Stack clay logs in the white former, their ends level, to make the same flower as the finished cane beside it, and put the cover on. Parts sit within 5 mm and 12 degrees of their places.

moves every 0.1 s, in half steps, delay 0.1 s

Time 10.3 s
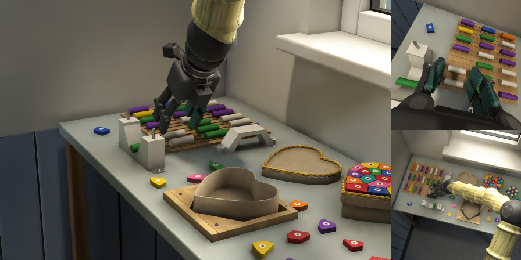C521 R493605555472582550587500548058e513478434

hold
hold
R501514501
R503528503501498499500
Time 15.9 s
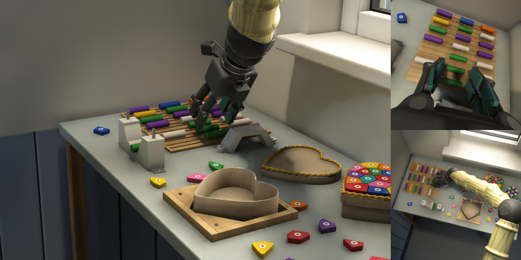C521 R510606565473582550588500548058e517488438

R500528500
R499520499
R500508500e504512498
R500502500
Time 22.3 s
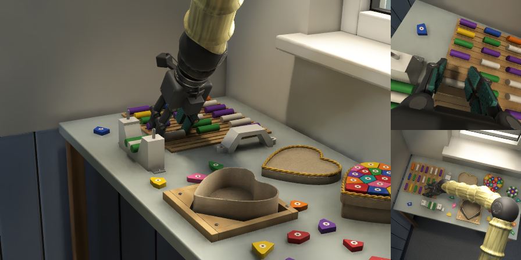C521 R489612563472582550587500549050e512484444

hold
R499496501500500500496
R497482500500500500509
R496462496
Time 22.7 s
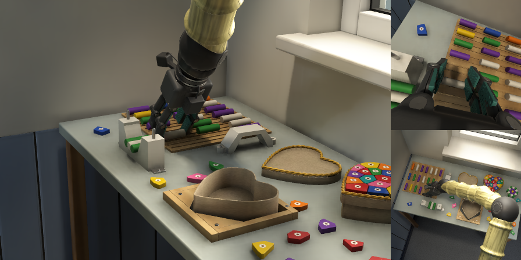C521 R489611563472582550587500549049e512483444

R488446475e494454469
R476444452e493444455
R466458431500502500500e493444449
R460478420
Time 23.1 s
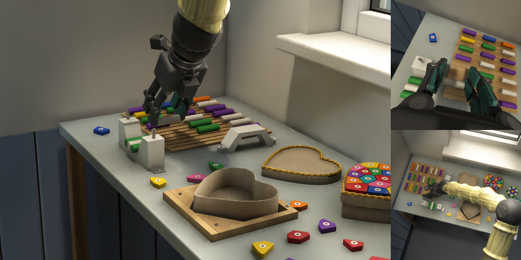C521 R485600556472582550587500549050e510474438

R460492420
R464498427
R475504448
R485508469
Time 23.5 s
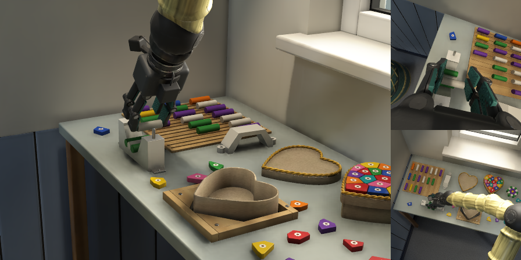C521 R478598540473582550588500548050e509465429

R493506487
R497502497
hold
hold
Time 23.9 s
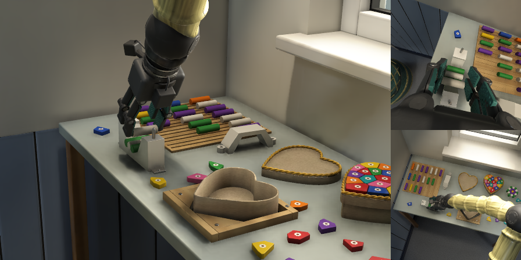C521 R476599537472582550588500548050e509464427

R501514499
R503526497
R503526497
R501516499500502500510
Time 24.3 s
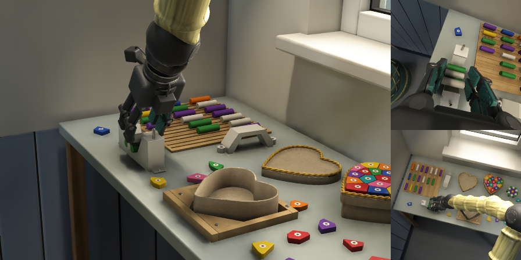C521 R477603537472582550587500548050e509465428

R499506499501502499508
hold
R500500500500500500500
R500496500
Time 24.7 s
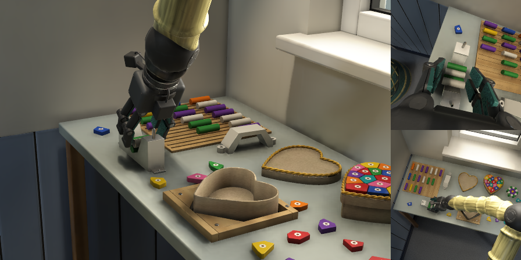C521 R477604536473582551588499548058e510466429

R499476501
R499454510
R501442537
R504444568e486488520
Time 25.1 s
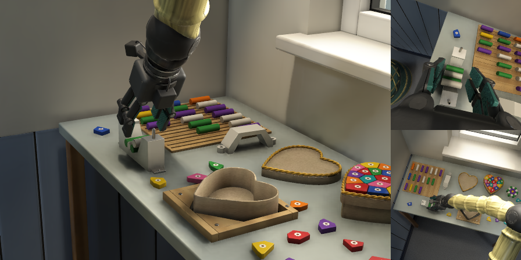C521 R477598538473582551588500548058e508464427

R506468595e488510547
R508494607e489528570
R508510610e489538581
R508520607
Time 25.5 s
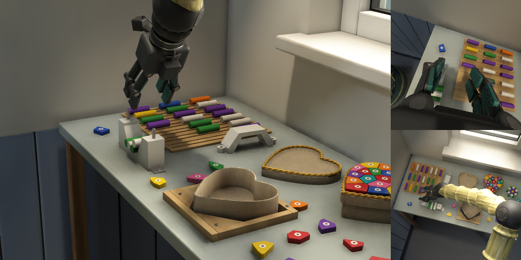C521 R479593558473582550588500548058e505464437

R506536595
R506550575
R505550547
R503540520
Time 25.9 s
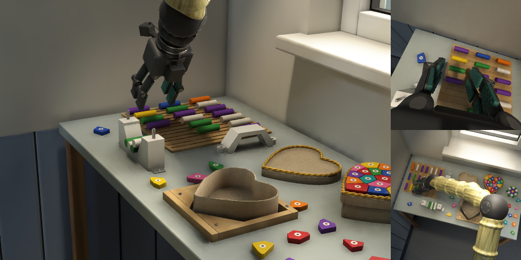C521 R480601577472582550588501548058e503475453

R502522504
hold
hold
hold
R499518499500498500500
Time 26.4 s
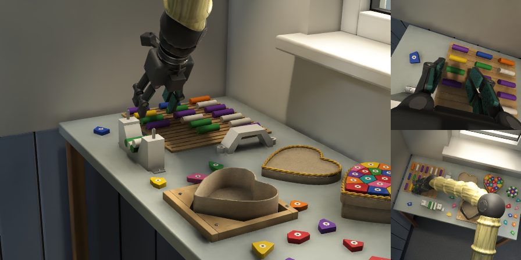C521 R480605578473582550588500548058e504480457

R500534497500496500500
R501534499
R500520500
R497508500
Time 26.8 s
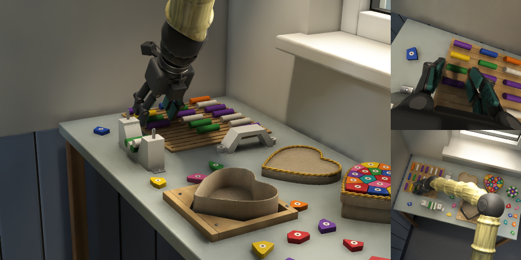C521 R480610578472582550587500549058e505484458

hold
R500500500
R500500500500500500491
hold
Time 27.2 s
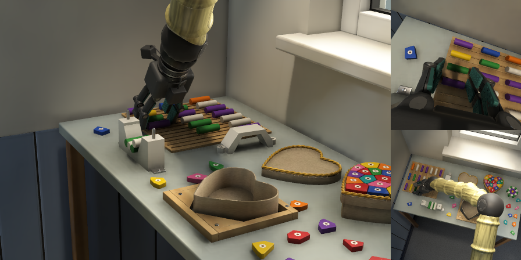C521 R480611578472582550587500549058e505485458

hold
R500500500500500500497
hold
hold
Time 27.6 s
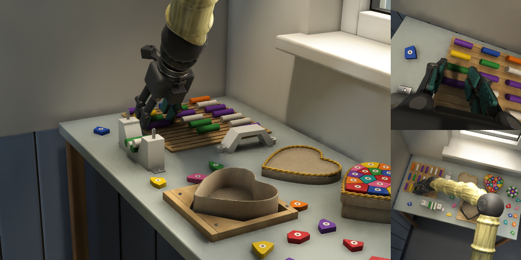C521 R480611578472582550587500549050e505485458

R499488499501500499496
R499466499501500499509e498478487
R497440486500500500500e497456472
R493418463e495434453
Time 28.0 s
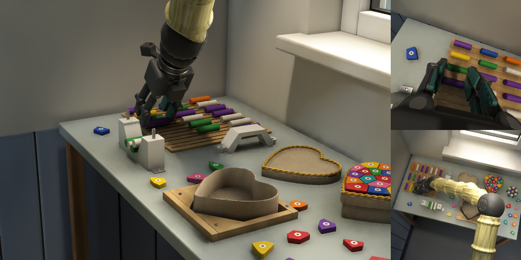C521 R480608578472582551587499549049e505483457

R489418439e496426438
R485438417e501432426
R484462401e504442421
R485480391499500501500e505452419
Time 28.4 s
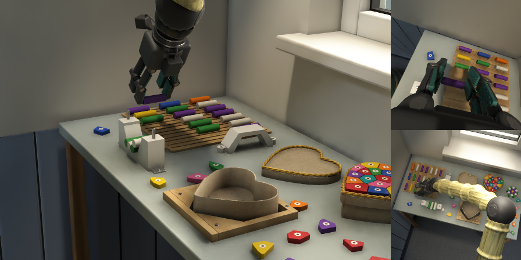C521 R478593566472582551587499549050e504468444

R483502399e508470433
R485528414e513492454
R490546438497500500500e512508478
R496548469
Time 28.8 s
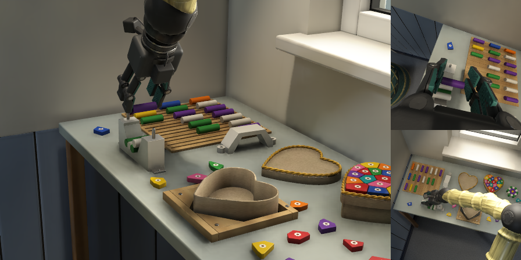C521 R475592545472581551587499549050e506461430

R498534490
hold
hold
hold
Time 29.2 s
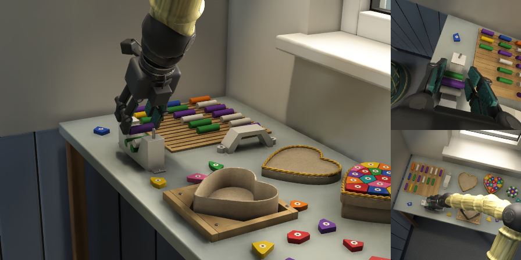C521 R475600541472582550587500549050e508464430

hold
R500514500500502500500
R501528499
R501526499
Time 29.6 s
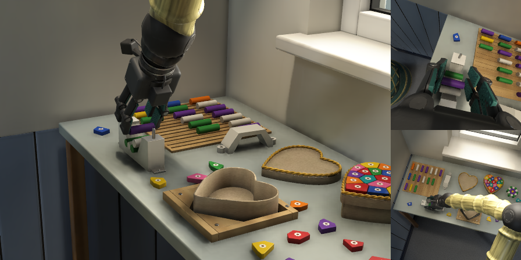C521 R475600540472582550588500548050e508464431

R501516499500500500510
R500506497500500500508
hold
hold
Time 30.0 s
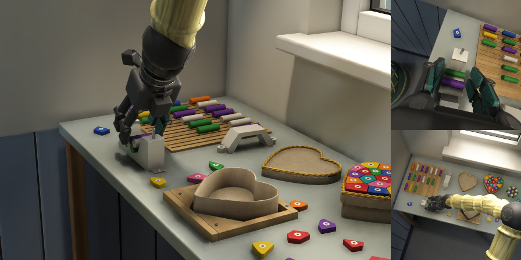C521 R475604540472582550588500548060e509467432

R499496501
R499478501
R500460503
R508454524
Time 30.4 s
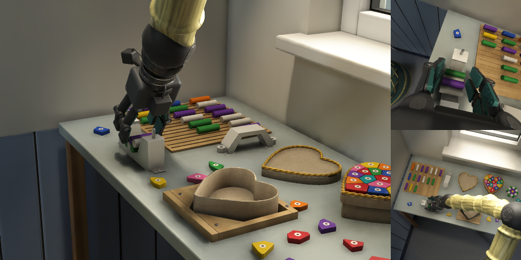C521 R475603540472582550588500548058e508466432

R515460548
R526476574e501516528
R532492588
R533500593
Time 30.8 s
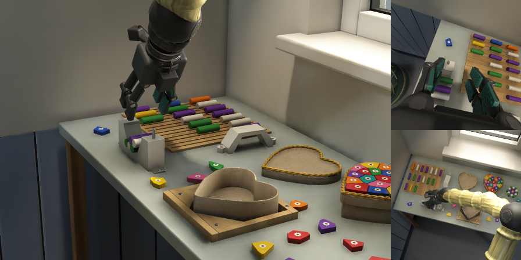C521 R478595550473582550588500548058e507464434

R533500595
R531500595
R532502594e497548555
R532508594e496554557
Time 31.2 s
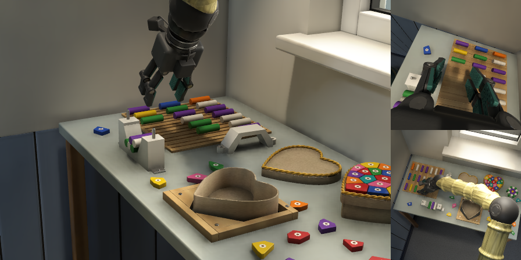C521 R485595570472582550588501548058e506473446

R535516591e493556560
R529526583e491558558
R521534570e493560551
R515538545
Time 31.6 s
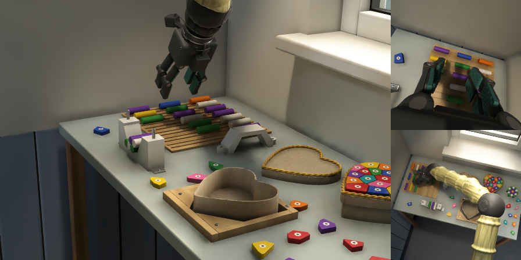C521 R492598589472582550588501548058e505485459

R508534521
R503520506
hold
hold
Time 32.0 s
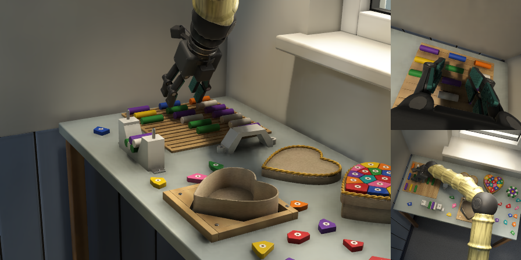C521 R494605596472582550588500548058e504493464

hold
R497518500501498499500
R496534502
R496534502
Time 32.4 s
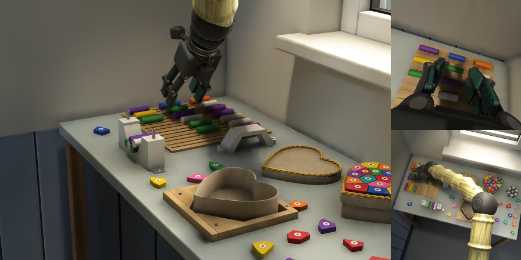C521 R494606596472582551587500549058e504494465

R499520501
R499510499
hold
hold
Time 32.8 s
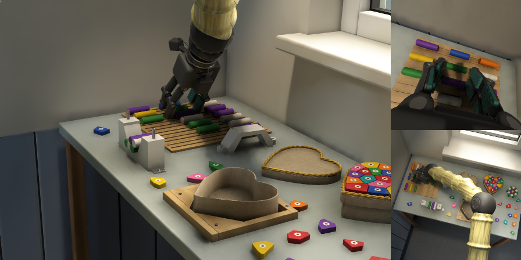C521 R493611596472582551587499549058e505497466

R500500500500500500491
R500498500
hold
R500498500500500500497
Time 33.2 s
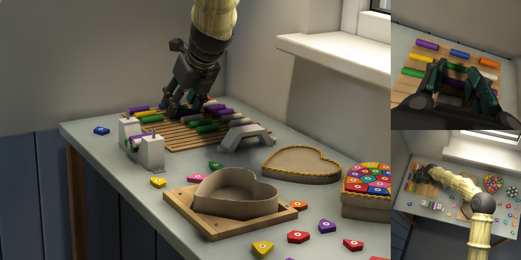C521 R494612596472582551587499549050e505497466

hold
hold
R499496501500500500496
R499480499500500500509
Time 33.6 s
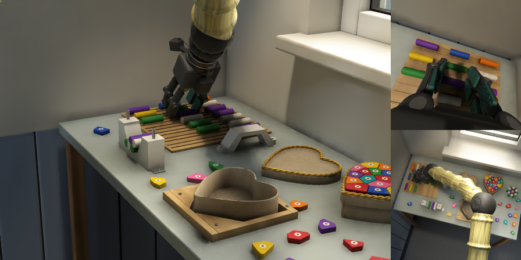C521 R494611596472582551587499549049e505497466

R497460494
R490436476
R481426457e503430456
R472434437e504426443
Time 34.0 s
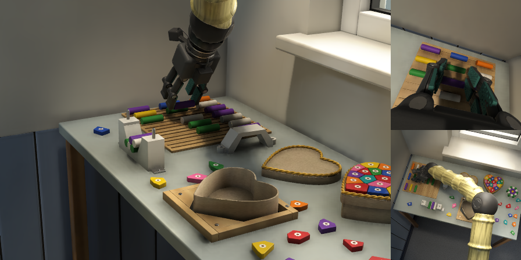C521 R493604594472582551587499549050e504490463

R466450423e504430440
R465468415e504436438
R461476410e503442439
R461486408e501448441
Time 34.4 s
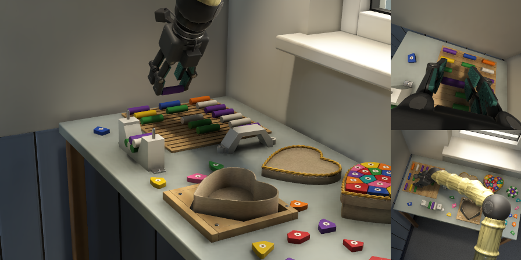C521 R486592578473581551587499548050e505475450

R461492408e499452443
R461500408e499458446
R460508409e499466452
R466524420e502480466
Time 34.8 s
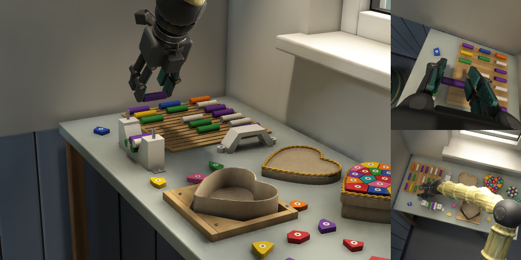C521 R478590558473581551587499549050e505464438

R472540437499500501500e505498483
R485544464e508510497
R494536486e506516508
R498520496e504510507
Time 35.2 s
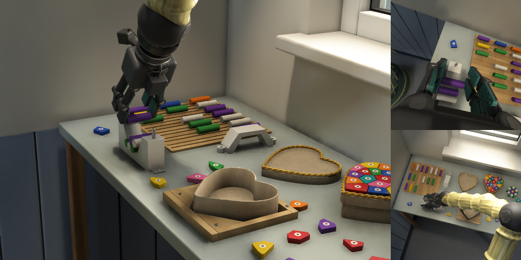C521 R473597545472581551588499548050e506463433

R499508499e502504504
hold
hold
R499512499499500499500
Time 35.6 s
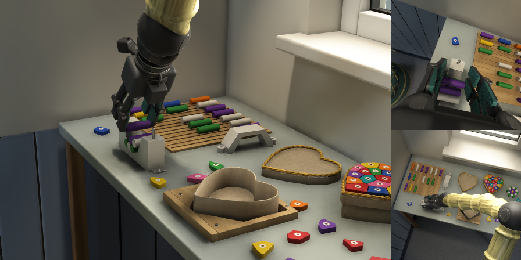C521 R473600544472582551587500548050e506464434

R500524497
R500524497
R501514499500500500510
R501506499500500500508
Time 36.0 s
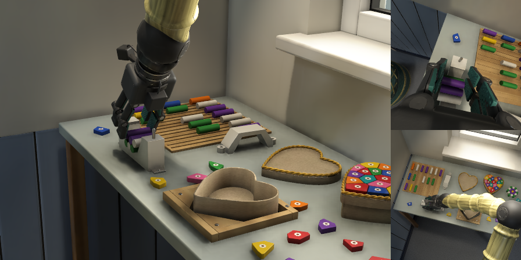C521 R473604544473582550587499548050e507466436

hold
hold
R500496500
R499478499
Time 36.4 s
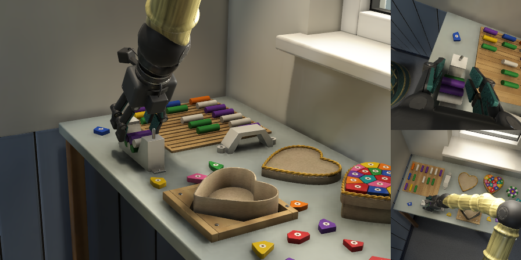C521 R473604543473582550587500548058e507466436

R502460504e494480483
R513454529e496488490
R530462556e500504506
R543480577e505522524
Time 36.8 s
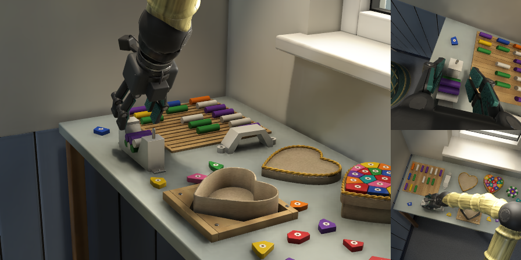C521 R474597546473582550587499548058e506463434

R549494585e508538538
R550502589500502500500e507546545
R550504589
R550510589
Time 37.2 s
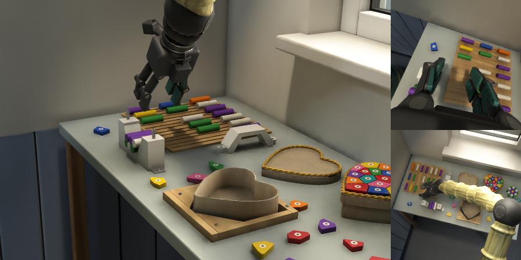C521 R484595563472582550588500548058e507471441

R549516588
R544526578e501562551
R537532566e502562544
R525534543
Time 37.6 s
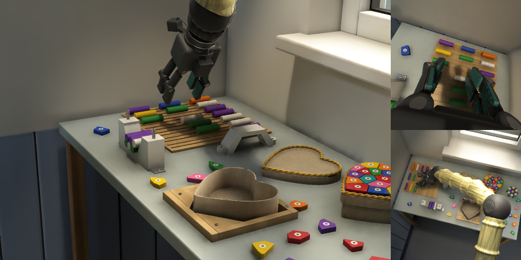C521 R494599582472582550588500548058e507483453

R513532524
R503520508
hold
hold
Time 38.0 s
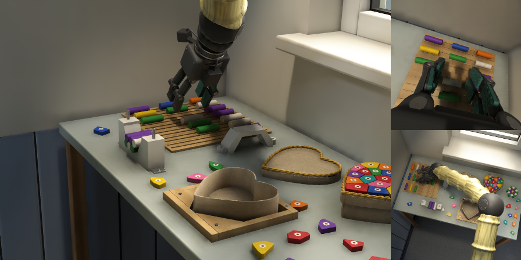C521 R498605588472582550588500548058e507491458

hold
R500514500500498500500
R501530501
R501532501500498500500
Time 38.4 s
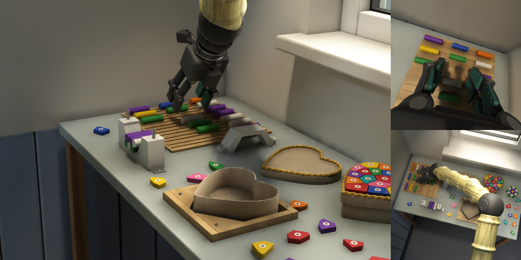C521 R498606588473582550588500548058e508492458

R499522501
R497510500
hold
hold
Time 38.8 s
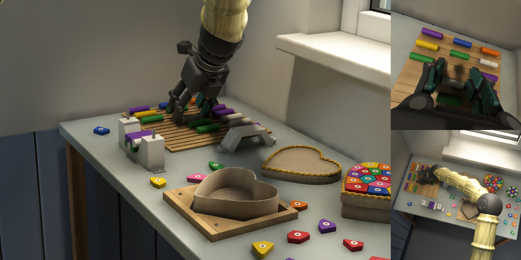C521 R498611588472582550587500549058e508496460

R500500500500500500491
hold
hold
R500498500500500500497
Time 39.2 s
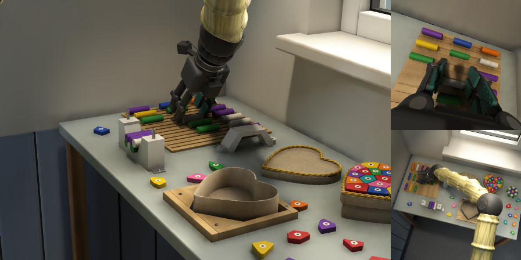C521 R498611588472582550587500549050e508496460

hold
hold
R499488499501500499496
R497468497500500500509
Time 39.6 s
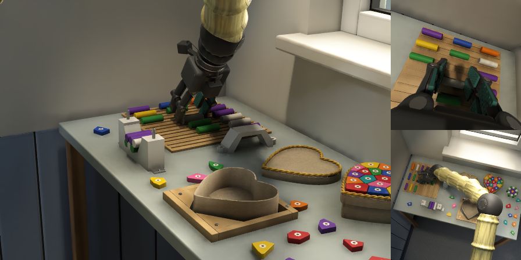C521 R498611588472582550587500549049e508496460

R488444486500500500500e499458477
R477424469e498436462
R465422447
R452438429
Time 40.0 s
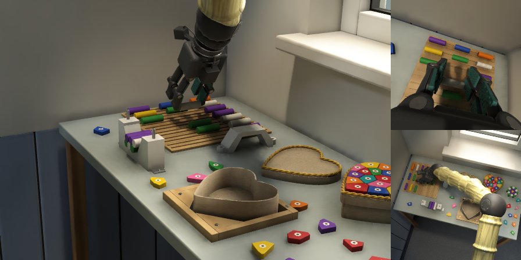C521 R496601585473582551587499549050e508487455

R444460419499500501500
R441476414
R441488411e495446448
R440496409e493452452
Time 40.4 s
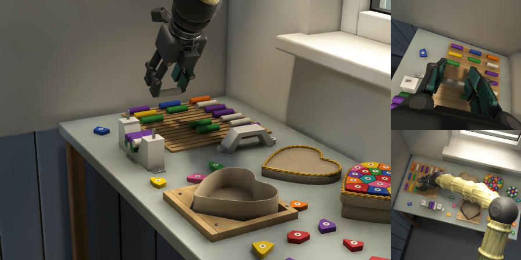C521 R485590569473582551587499548050e506470443

R443512415e492462465
R450532428e495480482
R465544450e501500499
R482544475e506514508
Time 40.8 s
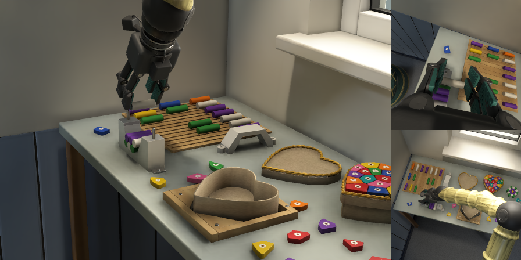C521 R473593551473582551587499549050e504462436

R494532492500500500500e506516511
Re503508506
hold
hold
